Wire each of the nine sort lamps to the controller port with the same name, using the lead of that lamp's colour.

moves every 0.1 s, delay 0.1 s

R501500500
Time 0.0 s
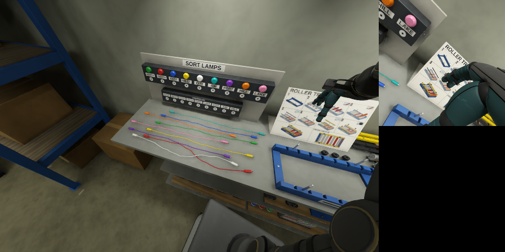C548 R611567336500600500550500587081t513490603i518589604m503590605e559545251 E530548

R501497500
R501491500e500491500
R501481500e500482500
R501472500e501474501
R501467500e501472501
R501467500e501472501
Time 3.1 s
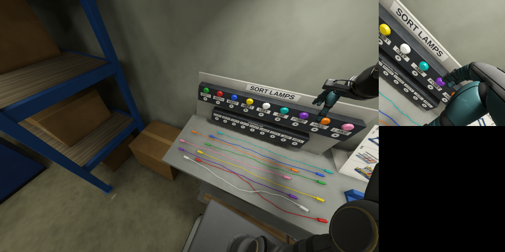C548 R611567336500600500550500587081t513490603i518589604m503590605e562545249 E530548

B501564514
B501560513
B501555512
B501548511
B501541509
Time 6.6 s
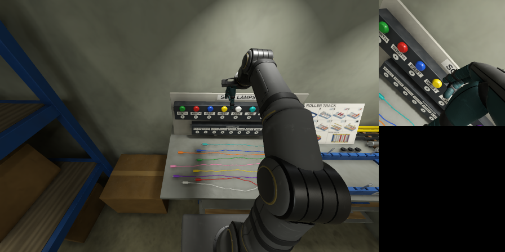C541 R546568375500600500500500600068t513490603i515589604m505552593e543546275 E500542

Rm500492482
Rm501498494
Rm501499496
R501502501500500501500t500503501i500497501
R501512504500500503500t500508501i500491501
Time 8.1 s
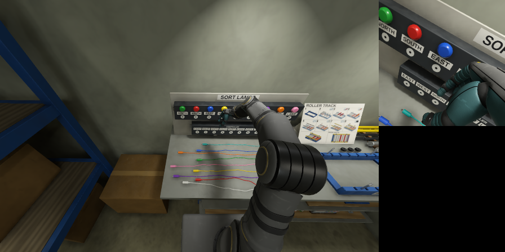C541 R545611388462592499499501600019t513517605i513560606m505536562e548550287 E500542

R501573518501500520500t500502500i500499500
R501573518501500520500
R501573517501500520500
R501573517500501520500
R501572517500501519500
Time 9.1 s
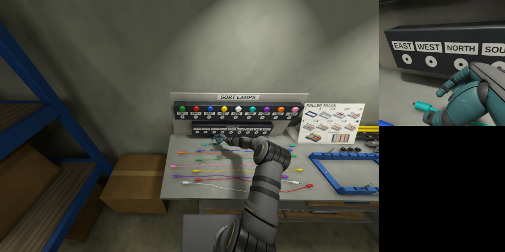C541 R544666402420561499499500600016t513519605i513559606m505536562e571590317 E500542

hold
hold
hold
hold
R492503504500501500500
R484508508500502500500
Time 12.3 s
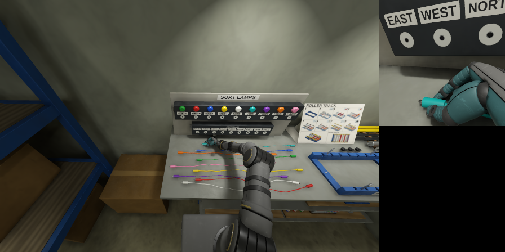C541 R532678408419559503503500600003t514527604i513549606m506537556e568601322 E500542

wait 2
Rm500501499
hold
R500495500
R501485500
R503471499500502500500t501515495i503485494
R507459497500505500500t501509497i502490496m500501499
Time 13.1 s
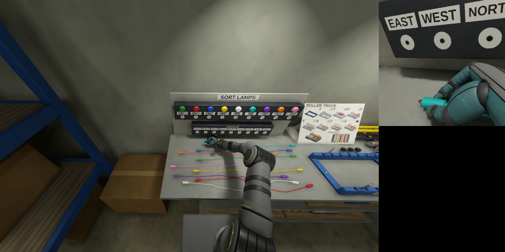C541 R532676408419559503503500600003t513527604i513549606m506537553e568600322 E500542

R513452494500509500500t501508498i501491497
R520449490500514500500
R527448488500518501500e508447469
R532449485500521500500e505448465
R536452485500523500500
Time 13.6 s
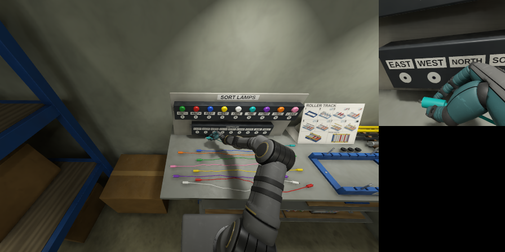C541 R539657406421559516520500598005t513527605i514549606m506538552e571583315 E500542

R539457485500524500500
R542464486500525500500
R546471488500525500500
R550479491500525500500
R555486493500525500500
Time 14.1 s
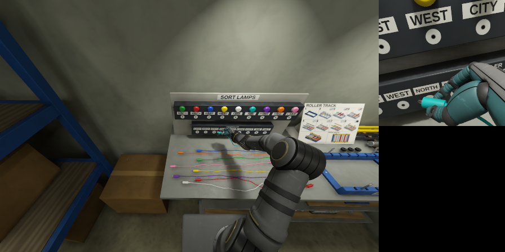C541 R558641401432559544554500584005t513527605i514549606m506538552e569564299 E500542

R558492495500525500500
R559497496500525500500
R560501497500526500500
R560505497500526500500t501509497
R559509497500526500500t501511497i501489496
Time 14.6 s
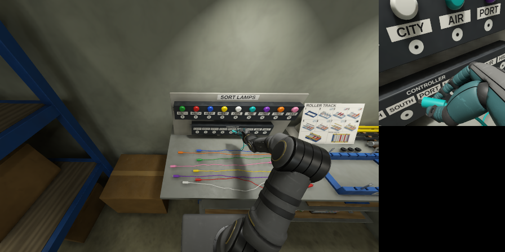C541 R579639400449558563578500563005t513527605i514549606m506538552e567561298 E500542

R558513497500525500500t502513496i502487495
R556518497500525500500t502514495i502485494e482513526
R555523496499525500500t502516494i503484493e464521539
R554525496499525500500t502518494i503483493e445533550
R553523498500525499500t501518494e436548555
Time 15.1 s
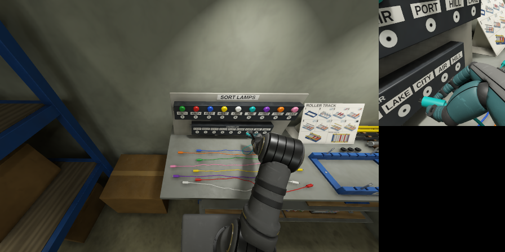C541 R603647399472559576594502533004t514527604i514549605m506538552e561565305 E500542

R550519502501524498500e440559550
R544516508501521498500i500482492e454564541
R535515515501518498500e472560530
R525516522501513499500e489550520
R516516526501509499500t506516494i495482491e500541514
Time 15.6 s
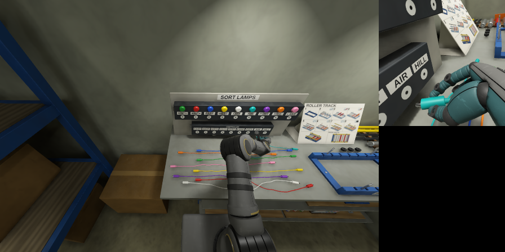C541 R622655400496559581600501504001t510529604i522547605m506538552e543585323 E500542

R509514526t504516494i494485493e505532509
R504510521e505523506
R501505513t504512496i497488495e502514503
Rt505508498i499492497
hold
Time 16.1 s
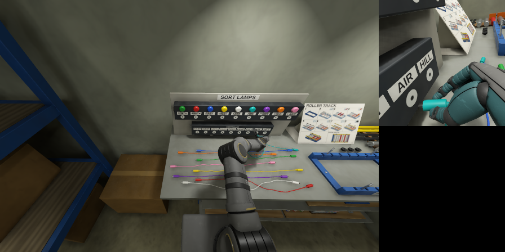C541 R625659409501558581600500499004t509527604i514548605m506538552e544598327 E500542

R500500501t504509498
hold
hold
R501499503501506500500t501510497
R502498506502510500500
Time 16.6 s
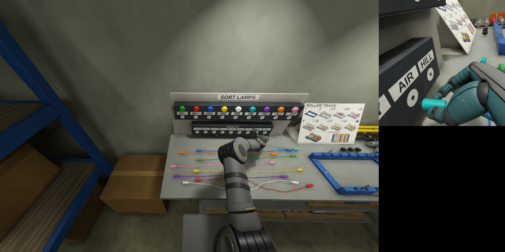C541 R625659409501558581600500498005t511526605i514549605m506538552e544598327 E500542

R501498509503510500500
R500498509
R500499507501503500500
R500499506
R500499505500502500500
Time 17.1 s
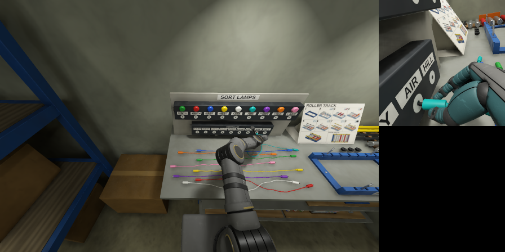C541 R626659412509556582599501489005t510526604i514549605m506538552e542602328 E500542

R498499504500502500500
R498500504t502510498i501490497
Rt502511497i501488496
R499500503t502513496i501486495
Rt503514496i502484494
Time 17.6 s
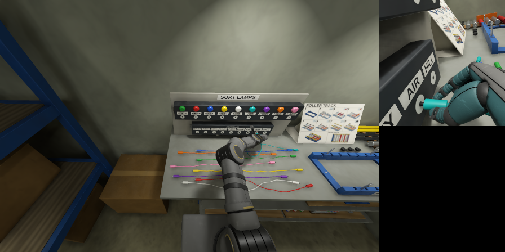C541 R626659413511556582599500486004t508527604i513549606m506538552e542602328 E500542

Rt503516495i503482493
Rt504517494i504481492
hold
hold
hold
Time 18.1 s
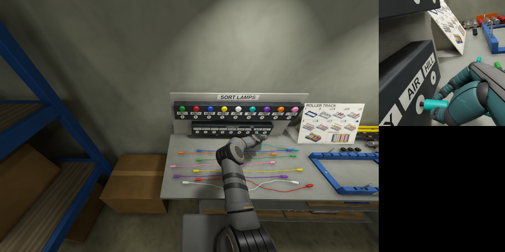C541 R626659413511556582599500486003t508528604i513549605m506538552e542602328 E500542

R498500502497501500500
R498498504494503500500t506526489i506473486m500499501
R496498507494505500500t507534482i507466478
R493498511496507500500
R490500515498508500500t509534482i508465477e507505501
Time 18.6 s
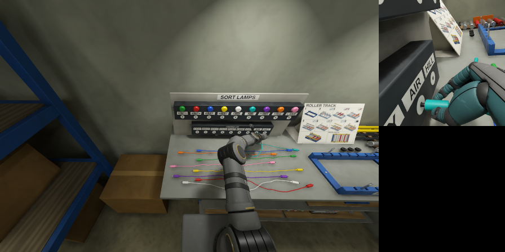C541 R626658414514560578598499482001t506529603i514548605m506537553e543601328 E500542

R488500518500508500500t510532483i507465477
Rt513530484
R491501511
hold
hold
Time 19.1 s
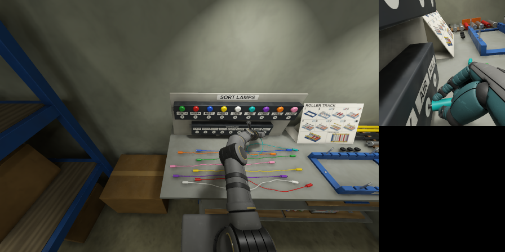C541 R625657417522561576596499473000t500536600i515548605m506537553e545602329 E500542

hold
hold
R495505506501495501500
R497506505502492501500
R499506503503490501500
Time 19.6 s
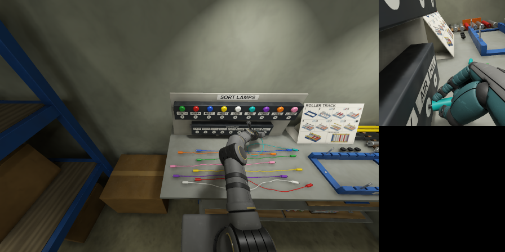C541 R625657417522560577596499474000t500536600i515548605m506537553e545602329 E500542

R501506501504489501500
R501506501503490500500t517526486i506467478
R500506501502492500500
R498505502
hold
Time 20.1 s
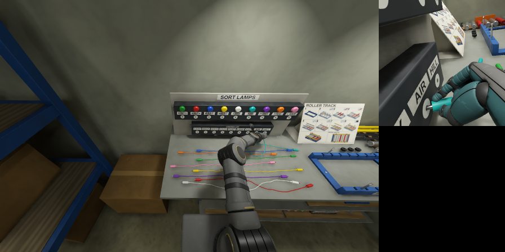C541 R626658416513557581599500485000t499537599i515547605m506537553e544603328 E500542

R496503502500498501500
hold
hold
Rt511514493i502491495
Rt507510495i499500502m500499500
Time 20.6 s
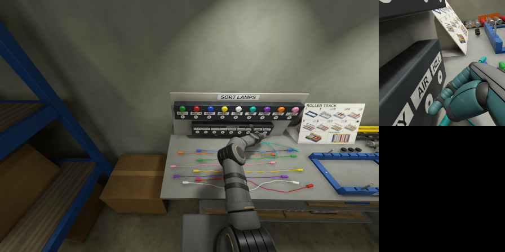C541 R625659416511556582599500487000t509550594i519520589m506539553e544603328 E500542

Rt504484510i495522515m499498510
hold
R500499499
hold
R500499499t504492504
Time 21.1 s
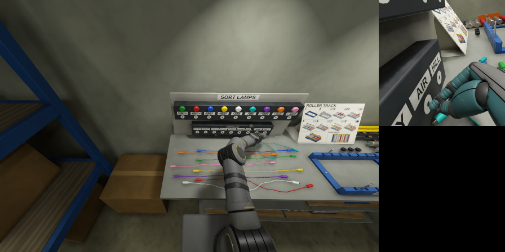C541 R625659416511557582599500487000t508543601i516532601m505537562e544603328 E500542

Rt504493504i499510504
Rt504494503i499508504
Rt505495501i500505502m501500498
Rt505497501m501500497
Rt504495502i500507502
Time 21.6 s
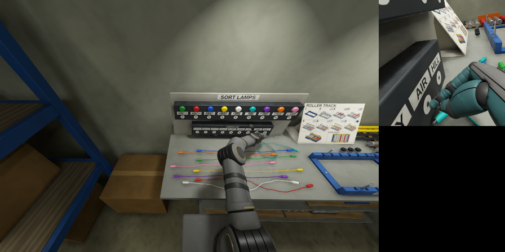C541 R625658416511557582599500487000t507542601i516534602m505537562e544603328 E500542

Rt504497502i500506502m500500499
Ri500506503m500500501
Rt504497502
Ri500506502
Rt503496502i500507503m500500501
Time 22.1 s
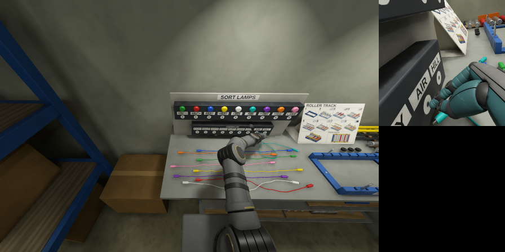C541 R625658416511557582599500487000t507541602i516535603m506537561e544603328 E500542

R500498497t503499501i501503502
R499493489t503492501i501509503
R498487481t503483502i500517503m500500501
R496483472t502479502i499523503
R496481468500498500500i499519501e473483495
R495484468500495500500t501491500e475489496
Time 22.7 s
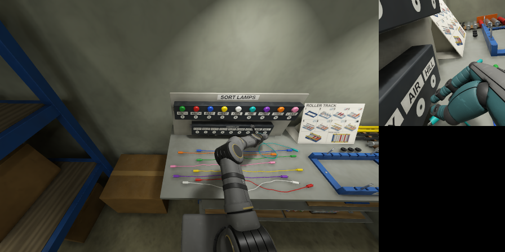C541 R625655411511556582599500487003t509528604i517550607m506537562e540599327 E500542

R494490472499491500500i499504499
R493497478499486500500t502499500
R492503482499481500500i498501499
R491508486499477500500
R490511488499475500500t501500500
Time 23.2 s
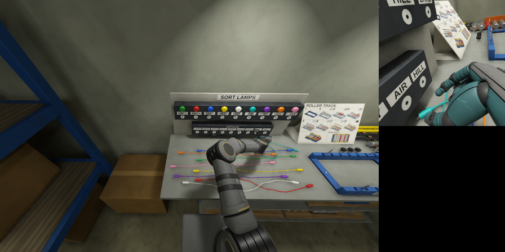C541 R622652400500557582600500500016t511519604i515559606m506537562e532597326 E500542

R491512489500475500500i499500500
R491513489500475500500t501500500i499500500
R490513490500474500500
R490513490499474500500
R491513491499475500500
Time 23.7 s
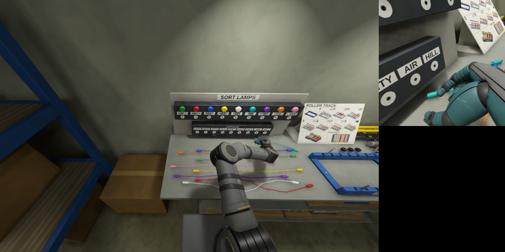C541 R617657396472558577594500534016t512519604i513560605m506537562e537602328 E500542

R492511492499478500500
R493509493500483500500e521504500
R495505495500488500500e516498499
R497502497500493500500
hold
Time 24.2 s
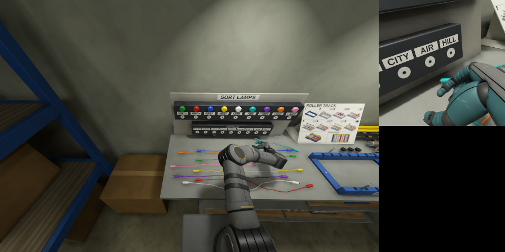C541 R613661392452559565580500560016t512519604i513560605m506537562e547604328 E500542

hold
hold
hold
B500493500
B500478500
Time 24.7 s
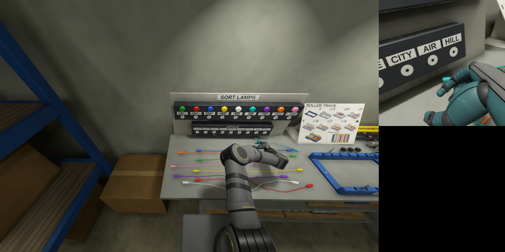C541 R613661392450559564579500561016t512519604i513560605m506537562e547604328 E500542

B499462500
B499453500
B499451500
B500458500
B500472501
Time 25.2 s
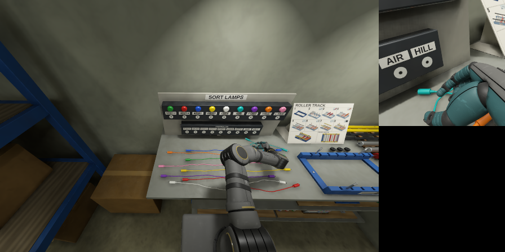C541 R613661392450559564579500561016t512519604i513560605m506537562e544604328 E500542

hold
hold
hold
hold
hold
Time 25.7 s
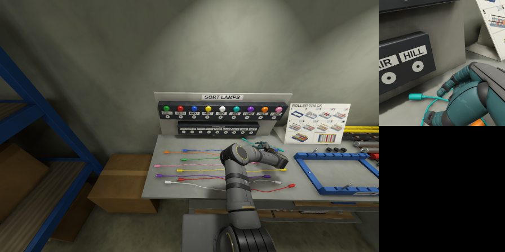C541 R613661392450559564579500561016t512519604i513560605m506537562e547604328 E500542

hold
hold
R500504508
R500509517
R501516529
R501520536
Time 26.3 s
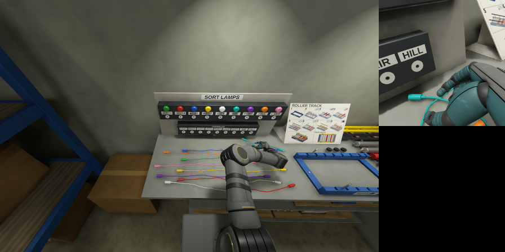C541 R613662394450559564579500561016t512519604i513560605m506537562e548605328 E500542

R500519534e517514499
R500514527e514508498
R500508516e509502498
hold
hold
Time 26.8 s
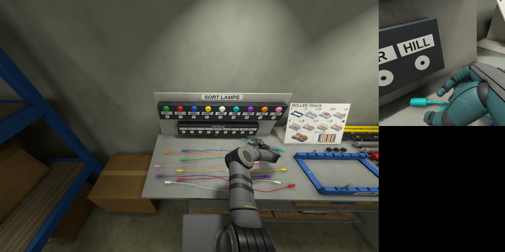C541 R613669405450559564579500561016t512519604i513560605m506537562e553609327 E500542

hold
hold
R498503508
R497508517500501500500
R495513527500502500500
R494516531
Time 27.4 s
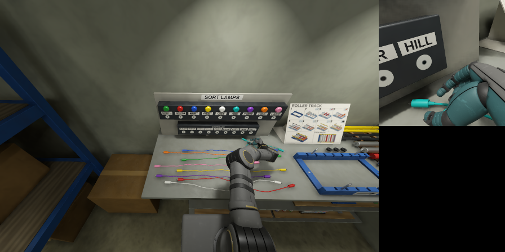C541 R612671409451559564579500561016t512519604i513560605m506537562e555611327 E500542

R493517529500502499500
R494517523
R496515515
R497512508500501500500
R499508503
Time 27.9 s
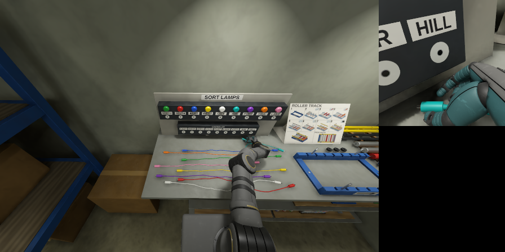C541 R610677418452559565580500559016t512519604i513560605m506537562e558617326 E500542

hold
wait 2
Rt499502500i500498500
Rt499504500i499496500
hold
Rt499504500i500496500
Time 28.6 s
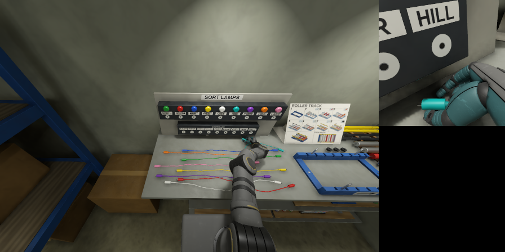C541 R610679419453559565581500559014t513521604i513558605m506537562e559619326 E500542

Rt499504500i500495500
Ri500495500
Rt499504500i500495500
Rt499504500i500494500
Rt499504500i500494500
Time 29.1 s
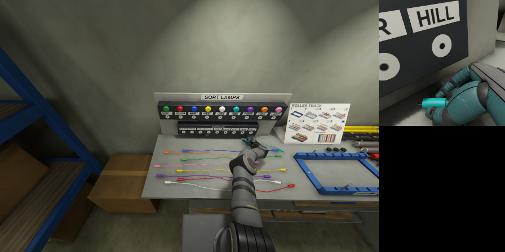C541 R610679419453559566581500559006t513526604i513553606m506537562e559619326 E500542

Rt499501500i500497499
Rt500507498i501492497m500500499
Rt501514495i503486494m500500497
Rt501518493i503483493
Rm500500497
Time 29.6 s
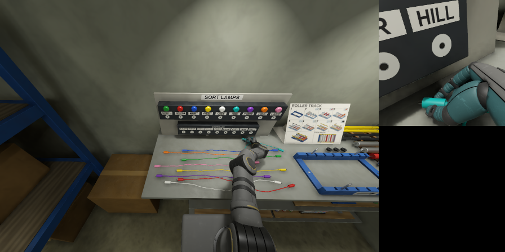C541 R610679419453559565581500559003t514527604i514550605m506537560e559619326 E500542

Rm500500497
Ri503483494
Rm500500497
hold
hold
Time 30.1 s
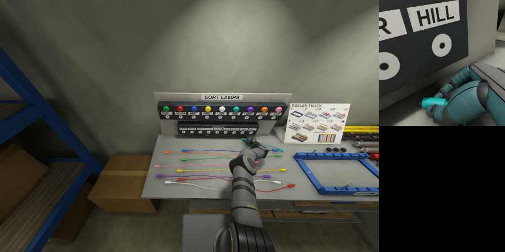C541 R610679419453559565581500559003t514528604i514549605m506537556e559619326 E500542

Rm500500498
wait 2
R500501499m500501498
R500498492
R500495483
R500489474
R499482470t500512496i501488495
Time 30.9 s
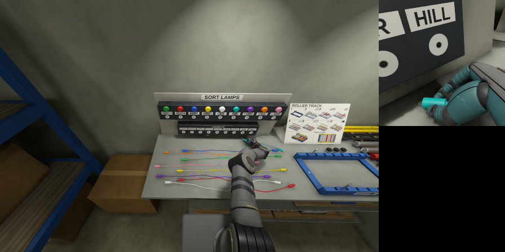C541 R610678416453559565581500559003t514528604i513550606m506538553e557617326 E500542

R498474473500501500500t500510497i501490496
R497468479500503500500t500512496i502488495
R494468484500508500500t501514496i502486495
R491473486500514500500t502516494i503485494
R488479487500519500500t501514495i502487495
